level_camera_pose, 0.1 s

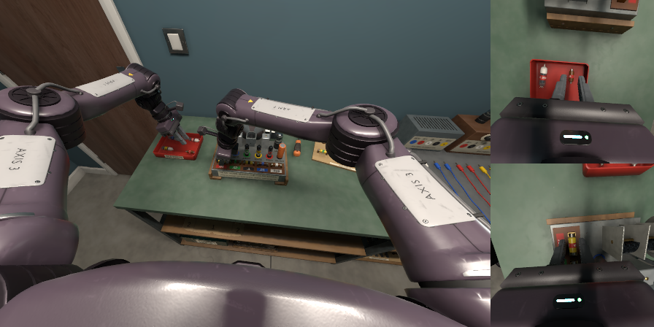R -94 528 416, -24 96 12, 9 -10 99, 25. L -268 516 520, 34 94 -4, -11 0 -99, 22. Base. Camera 611, 0 80 60, 100 0 0
R477632354476596512509490599025 L433629380534594496489500401022 B500500500

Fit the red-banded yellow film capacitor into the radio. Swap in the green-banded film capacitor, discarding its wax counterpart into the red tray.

R476629354 L434629379534594496489500401027
